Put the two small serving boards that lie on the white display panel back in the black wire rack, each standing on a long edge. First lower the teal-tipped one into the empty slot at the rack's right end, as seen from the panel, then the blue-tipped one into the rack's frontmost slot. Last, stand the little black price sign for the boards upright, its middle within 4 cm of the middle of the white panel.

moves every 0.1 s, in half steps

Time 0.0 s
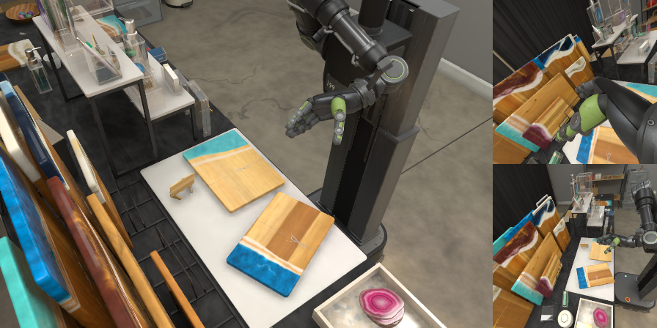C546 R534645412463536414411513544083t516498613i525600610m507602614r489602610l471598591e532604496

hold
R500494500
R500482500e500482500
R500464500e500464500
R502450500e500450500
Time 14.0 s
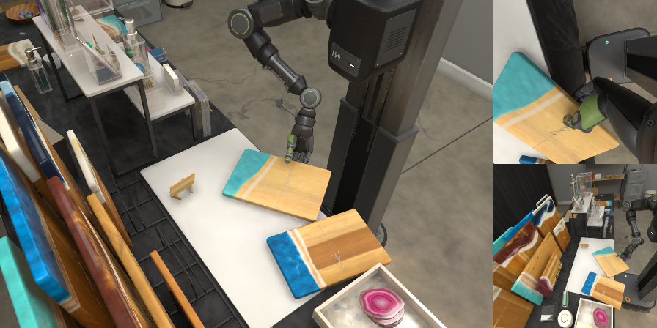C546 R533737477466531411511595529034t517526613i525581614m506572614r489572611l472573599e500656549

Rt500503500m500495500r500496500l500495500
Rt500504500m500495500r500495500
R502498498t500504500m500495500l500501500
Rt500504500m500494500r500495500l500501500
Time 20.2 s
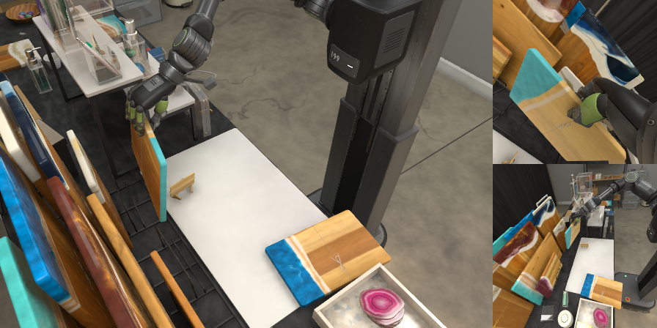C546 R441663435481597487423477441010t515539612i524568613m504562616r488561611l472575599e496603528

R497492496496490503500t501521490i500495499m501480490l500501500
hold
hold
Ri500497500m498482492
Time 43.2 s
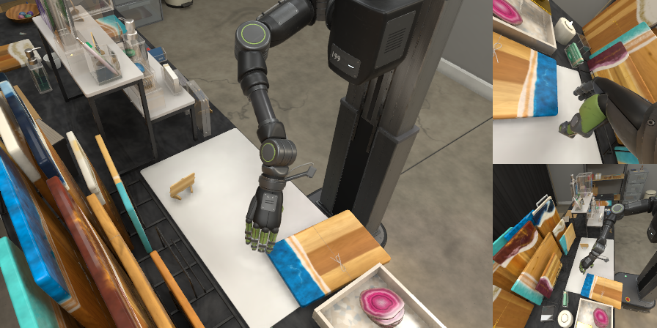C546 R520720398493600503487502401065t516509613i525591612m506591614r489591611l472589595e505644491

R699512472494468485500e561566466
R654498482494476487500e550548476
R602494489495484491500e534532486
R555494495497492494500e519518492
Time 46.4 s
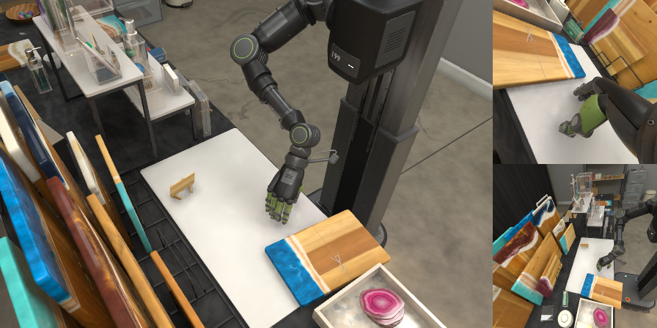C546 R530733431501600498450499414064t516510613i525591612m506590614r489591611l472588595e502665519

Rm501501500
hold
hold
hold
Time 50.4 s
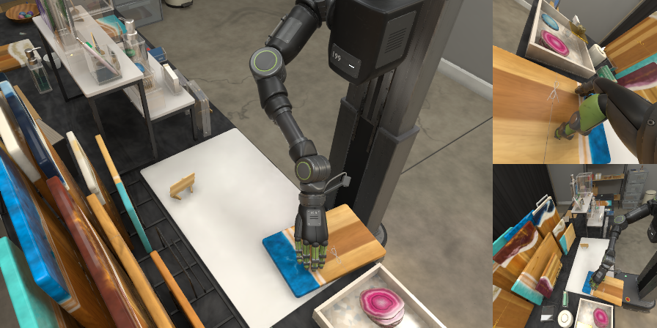C546 R545732398502600500499500400083t519500614i525597611m507604614r489602610l471598591e515659490

R481518522498504502500
Rt497495499m499498501
Rt497498499m499496501
R493516507t496498499m499495501
hold
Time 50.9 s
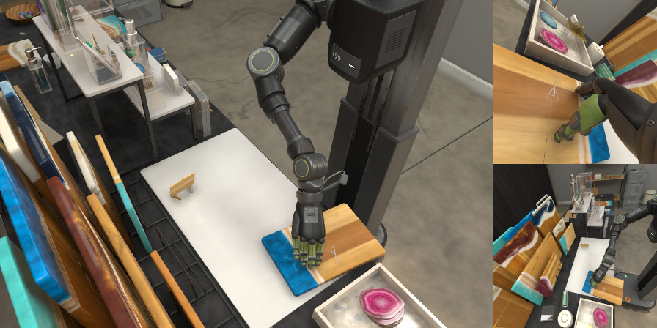C546 R544732399502600499497499400083t518496613i525598611m507605614r489602610l471598591e513660493

R493516509500502500500m499494501
R488516517500506500500t496500500
R482516526500510502500t496501500m499494501
R475516539500516502500m499494501
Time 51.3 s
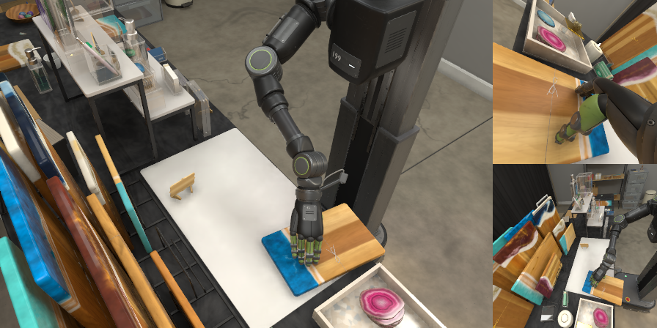C546 R543732401502600498493498400083t515496613i525598610m506603614r489602610l471598591e512661494

R469516548502520500500m499494501
R469516554502524500500t498501499
R468516556500524500500
R470518557500524500500t499500499e485520551
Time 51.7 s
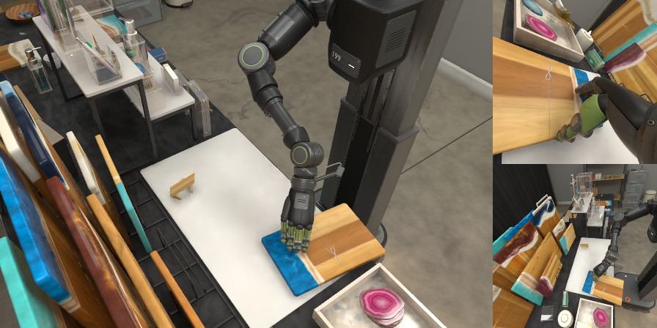C546 R537732410502600498479498402083t514498613i525598610m506602614r489602610l471598591e507662502

R468518556500526500500t499499500m500497501e487520551
R471514555502526500500t501500500m499494502e490516547
R471512555504526501500t502500501e488510543
R473512555506526499500m498491503e491508541
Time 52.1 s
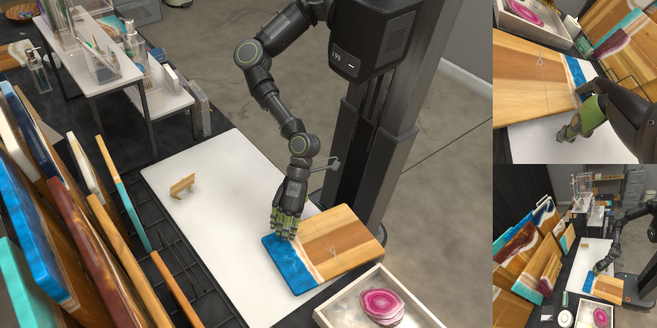C546 R533732418501600496466496406083t515498613i525599610m508606613r489602610l471598591e505665511

R473512553506526499500m498490503e493506537
R476512545506522499500m498489502e494504531
R483512534506516499500m497488502
R491512523m497488502
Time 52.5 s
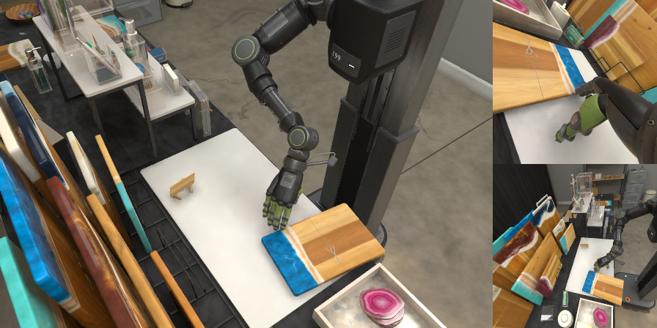C546 R529733427500600497453497412083t516498613i525599610m506600615r489602610l471598591e503665517

R494512513m497488502
R500502502502502498500m501503500
Rm502507499
Ri501502500
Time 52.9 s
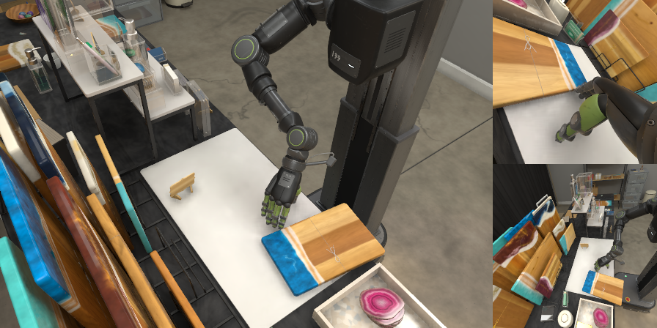C546 R528734428501600498452498412083t516498613i525599610m506600615r489602610l471598591e503665518

R500496500m501504499
R500488498
R507474491502496500500
R519458478504490501500
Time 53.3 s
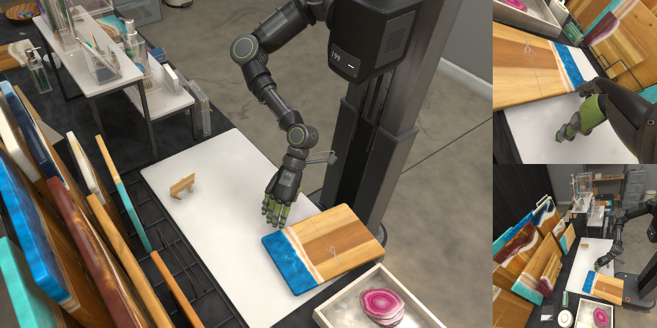C546 R529731427501600498453499412083t516498613i526601609m507602615r489602610l471598591e503664517

R536448460508478499500e500480458
R553442438512468498500e507476432
R567444422514460498500e517470414
R574442415514454498500i499500500e529466405
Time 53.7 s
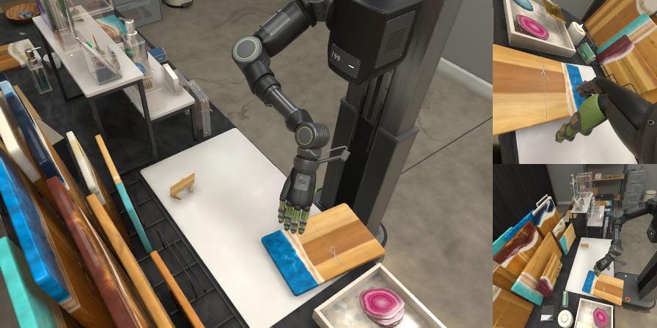C546 R539720415502600507473507404083t516498613i526601609m507602614r489602610l471598591e504660506

R576444413512452498500e539466406
R576444415510452497500e548468412
R576444417506452497500e558470415
R571446421504454497500
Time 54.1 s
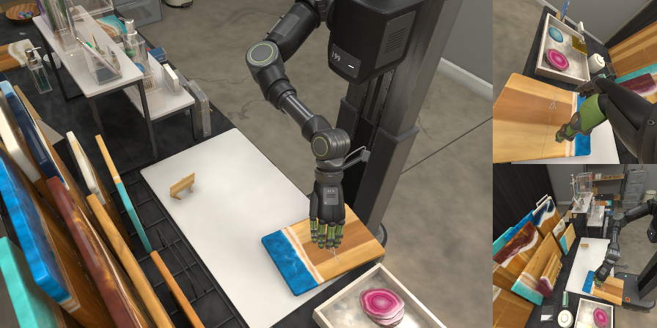C546 R554710399500599514506514401083t516498613i525601609m507602614r489602610l471598591e513653488

R559454433503462496500
R543468451502472498500
R526480473500484500500
R511492489498492500500
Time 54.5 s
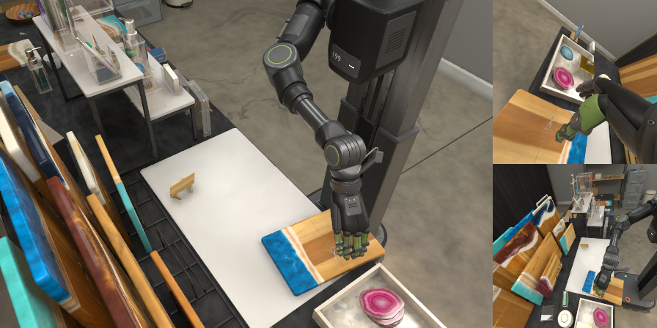C546 R561704390498599516522516404083t516498613i525601609m507602614r489602610l471598591e523649478

hold
hold
hold
hold
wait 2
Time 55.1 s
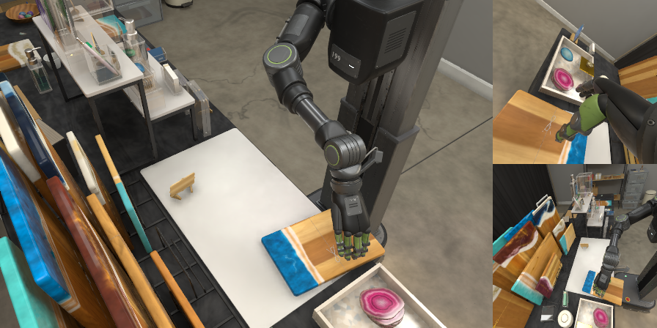C546 R561704390499599515523515404083t516498613i525601609m507602614r489602610l471598591e523649478

R500498502
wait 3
R500504502
R500516502e502518500
R500532502e502534500
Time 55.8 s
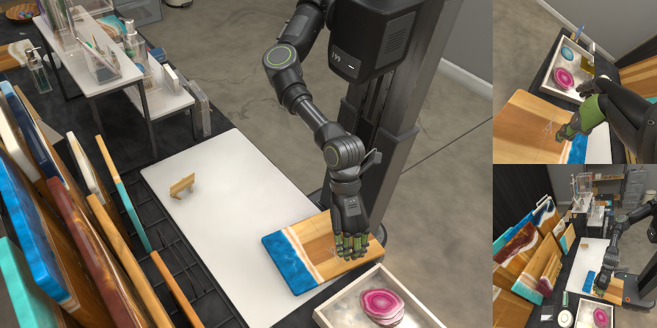C546 R561705390499599515523515404083t516498613i525601609m507602614r489602610l471598591e523650478

R500548500e504546501
R500550500e502544498
R500546500e502544498
R502540500e500542500
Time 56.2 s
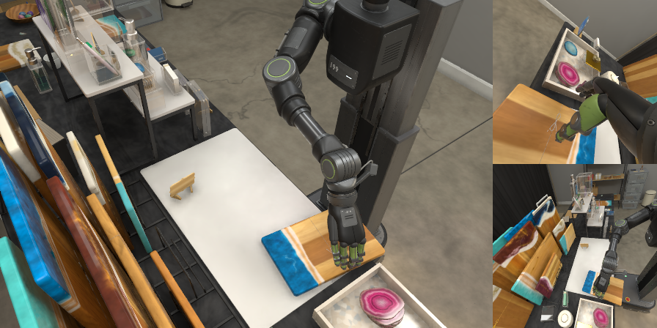C546 R561715390499599515523515404083t516498613i525601609m507602614r489602610l471598591e524658478

R502540502e500542500
R502538502e500540500
R500536502e500538500
R500534500e500536498
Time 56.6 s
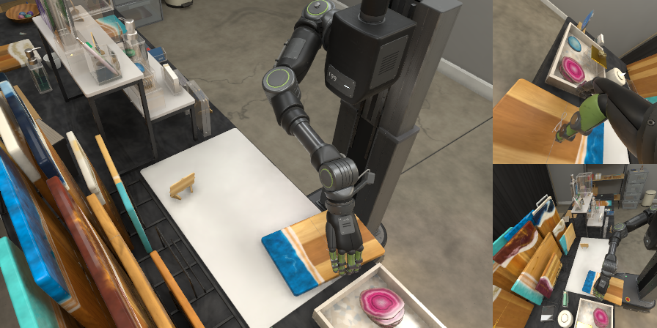C546 R561722390499599515523515404083t516498613i525601609m507602614r489602610l471598591e524666479

R500530500e498536498
R502520500e496530497
hold
hold
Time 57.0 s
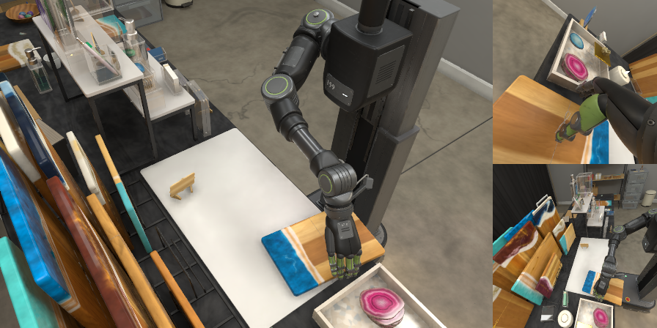C546 R561726390499599515523515404083t516498613i525601609m507602614r489602610l471598591e523672478

hold
R500500502
hold
hold
R502506502
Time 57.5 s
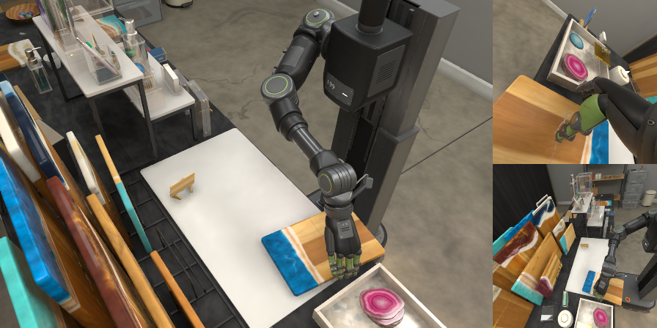C546 R561726390499599515523515404083t516498613i525601609m507602614r489602610l471598591e523672478

R502514502500500498500
R501524504501502496500
R499530508501502496500
R488526517501506496500
